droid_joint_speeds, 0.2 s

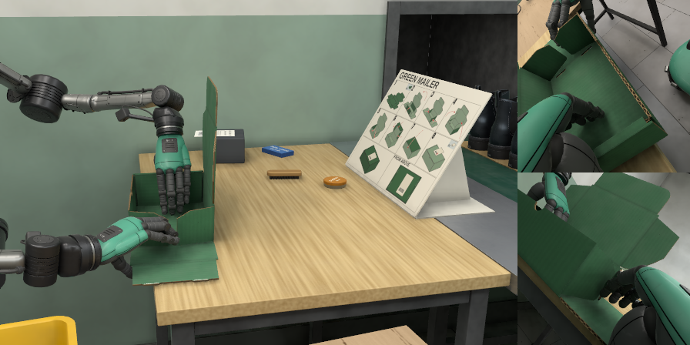R joints -30 15 6 118 107 -22 -94, 406 -197 754, 64 29 -71, 65 28 70, 68, tips 15 5 124, 21 88 126, 4 88 125, -12 89 122, -27 89 109. L joints 54 26 -54 83 75 -81 -61, 489 54 775, 4 14 -99, 20 97 14, 96, tips 15 12 123, 20 -101 126, 4 -106 125, -13 -107 121, -27 -102 104. Torso joints 227. Base. Camera 231 -1189 1211, 34 89 -29, 93 -36 0

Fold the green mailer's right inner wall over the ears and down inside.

[0.18, 0.29, 0.02, -0.15, 0.11, -0.48, 0.08, 0.30, 0.000, 0.000, 0.000, 0.000, 0.000, 0.000, 0.000, 0.000, 0.000, 0.000, 0.000, 0.000, 0.000, 0.000, 0.000, 0.00, 0.00, 0.00, -0.01, 0.00, 0.01, -0.01, 0.00, 0.000, 0.000, 0.000, 0.000, 0.000, 0.000, 0.000, 0.000, 0.000, 0.000, 0.000, 0.000, 0.000, 0.000, 0.000, -0.001, 0.000, 0.000, 0.00]
